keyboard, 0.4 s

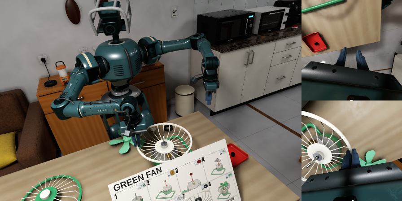R -116 623 657, 3 100 -1, -100 3 -9, 5. L 258 563 885, 0 100 0, 6 0 100, 28. Base. Camera 759, -4 52 85, 100 9 0

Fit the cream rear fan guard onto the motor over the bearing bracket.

R> z15
